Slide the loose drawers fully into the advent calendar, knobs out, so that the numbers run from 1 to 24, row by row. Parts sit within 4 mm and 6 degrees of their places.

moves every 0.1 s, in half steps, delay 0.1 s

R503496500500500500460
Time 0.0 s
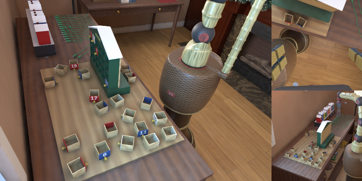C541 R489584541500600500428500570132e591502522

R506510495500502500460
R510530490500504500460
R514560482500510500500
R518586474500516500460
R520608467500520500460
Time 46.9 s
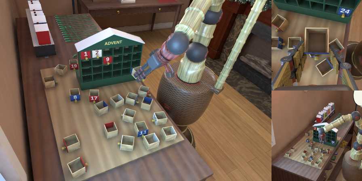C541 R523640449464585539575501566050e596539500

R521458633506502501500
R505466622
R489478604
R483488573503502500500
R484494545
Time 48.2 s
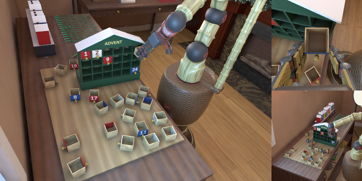C541 R524633482464583542576500566050e613536526

hold
hold
hold
R503498508500506500500
R503500510501512502500
R502500509501512502500
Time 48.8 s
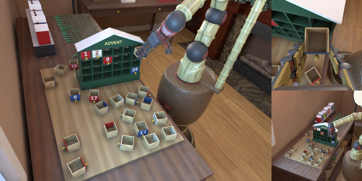C541 R523633483464583542576500565050e613536525

R501498504
hold
hold
hold
hold
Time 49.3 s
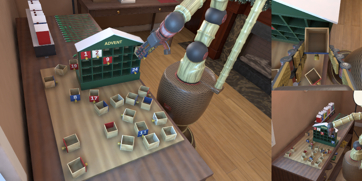C541 R524633484466583545580500560050e612536524

R498498507499500498500
R497498512
R497498515499498498500
R498500514
R501502512
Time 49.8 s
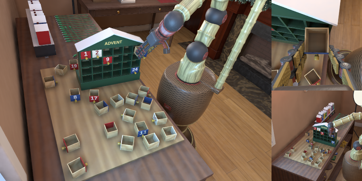C541 R523633485467583544579499561050e613536525

R503502510500502500500
R499498508496504498500
R495494509495508496500
R490492510494508495500
R491494512494508495500
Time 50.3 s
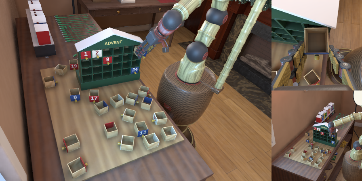C541 R523634487469585543581500559049e613536525

R493494510492508496500
R495494509493508498500
R493494510496506498500
R493494510496506498500
R493494510493506498500
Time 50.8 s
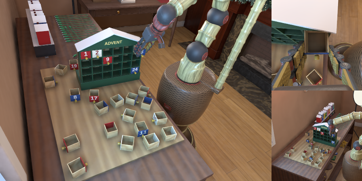C541 R521633489475588540584500554049e613536524

R493494510493506498500
R493494510494506499500
R493494510496506498500
R495494509496506498500
hold
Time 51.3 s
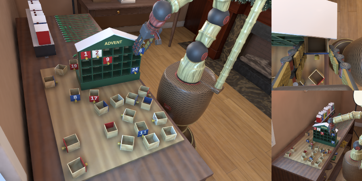C541 R519632491479590537587501549049e613536523

hold
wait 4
R501498502
hold
hold
R501498502499500498518
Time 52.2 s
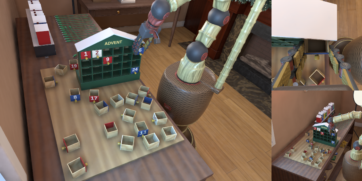C541 R518632492480591537588501548049e613536523

hold
R501496502500500500500
hold
hold
hold
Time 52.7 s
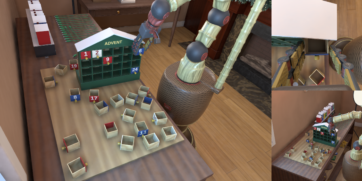C541 R518632492480591536588500548060e613536523

hold
hold
R503498498
R511498481
R519498465
R523498457500502500500
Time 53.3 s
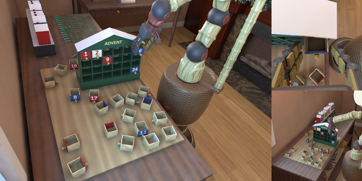C541 R519632490480591536588500548067e613536523

R525498463500504500492
R524498482499506498500
R521496504499506498500
R517494522499506498500
R510494533
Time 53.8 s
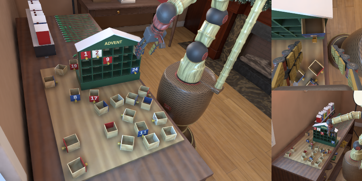C541 R525632483481591537589500545067e611536523

R498496540
R487498543
R486498538502502499500
R488498530
R491496522
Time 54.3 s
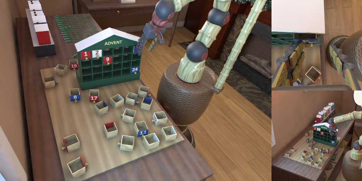C541 R524631492483591537590500543059e615536525

R495498514
hold
R499498506
hold
hold
R509498483
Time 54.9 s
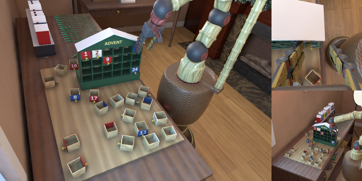C541 R523631494483591538590499543059e616536525

R518500461500496500500
R525512443500470500500
R524526439500444500500
R522536443498426501500
R516538452497418500500
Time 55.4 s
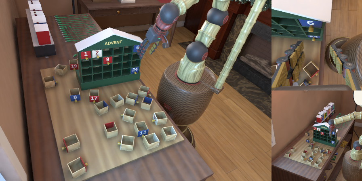C541 R527634484476591534581499559059e616536527

R512540460499416498500
R509540463499414498500
R509540463497414500500
R509540466497414500500
R510538467497416500500
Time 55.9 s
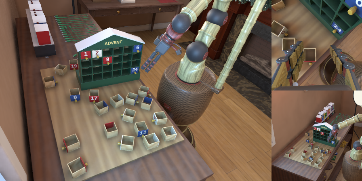C541 R530645473459591510521499598059e622539535

R508538468499416498500
R508532471499424498500
R508530474497432500500
R508528474497436500500
R509530476498438501500e482490471
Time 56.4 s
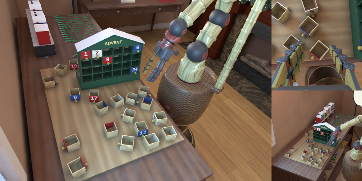C541 R532654464463591481454499589059e626539535

R508528474498440501500e477498470
R509532473500438500500
R511540469499434498500
R512538466497436500500
R511538469497450500500
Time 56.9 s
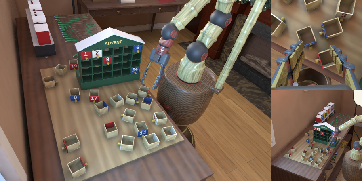C541 R534663456478591465414500552059e619538527

R510528477498468501500
R507512490500484500500
R504500499
hold
hold
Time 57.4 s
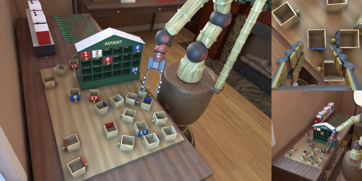C541 R536670451488591460404500528059e611540522

R498508494498500501500
R495522486498502501500
R493540485
R494548489
R499546496
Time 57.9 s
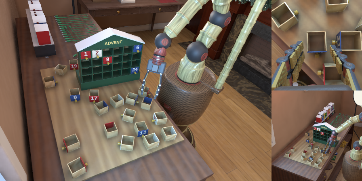C541 R535674449488591460404500529059e607541519

R500534500498500501486
R502518503
R501506504
R500500503
hold
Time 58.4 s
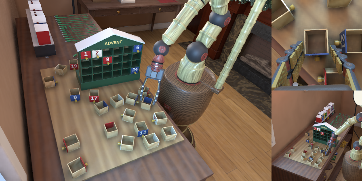C541 R535682448487591460404499529059e603544516

hold
R501492502
R500476503499504498500
R498456501502510496500
R492444499508526494494e519480511
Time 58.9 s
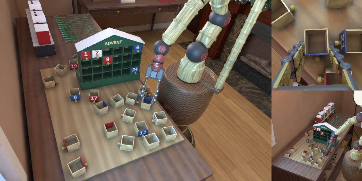C541 R535681448487591460404500530049e603544517

R486442495513542490500
R482444493513552487500
R480448493513556487500
R477454493514558489500
R475454494515562493500
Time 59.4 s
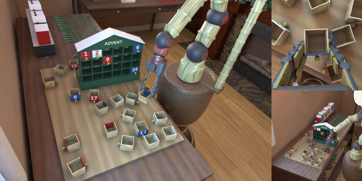C541 R532668447484595473421503561049e605537518

R472454496515568496500
R467458503514574499500
R462464509512576503500
R456474518513578507500
R454480525511578511500
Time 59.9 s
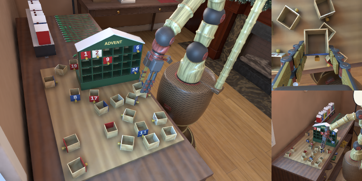C541 R524658446478598498469495595049e600536512

R453490531511578514500
R455498537510578520500
R455504540511576524500
R456506544509574528500
R455508550509572531500
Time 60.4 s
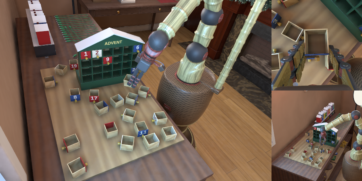C541 R512656453472593524537487592049e592538503

R453508557507570535500
R452506562506558531500
R457502566504540522500
R471500558503520513500
R484500542
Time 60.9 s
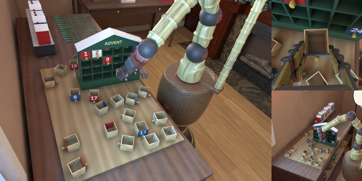C541 R500657467469584546581498559049e584542496

R494500522
R499498508500500500500
hold
hold
hold
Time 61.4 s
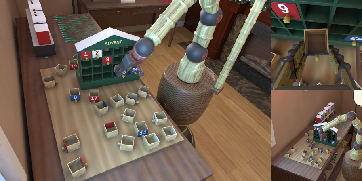C541 R497658472468582547583500556049e583542498

R499498506
R497498510497500500500
R497498512
R497500512497500500500
R501502512
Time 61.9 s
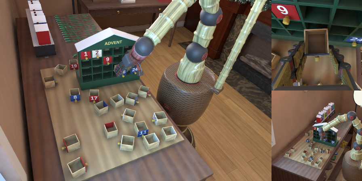C541 R497658473469583546583500556049e584542499

R503504510499502498500
R499500508496504498500
R496496511495508496500
R494494512493508498500
R494494512492510496500
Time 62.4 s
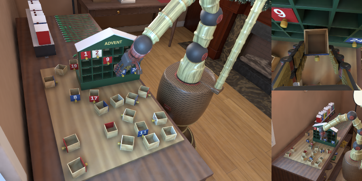C541 R496658475470584545584500555049e583542500

R494494512494510495500
R494494512494510495500
R494496512495508496500
R494494512493508498500
R494494512495508496500
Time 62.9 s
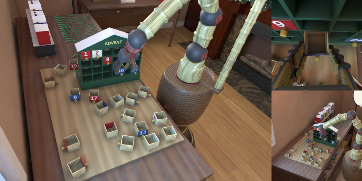C541 R494657477477588541588501548049e582541501

R494494512495508496500
R494494512495506496500
R495494509493506498500
hold
hold
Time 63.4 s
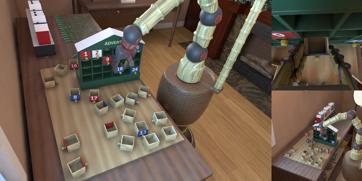C541 R492656479482591538590500543049e581541502

R501498502501500502510
hold
R501498502500500500500
hold
hold
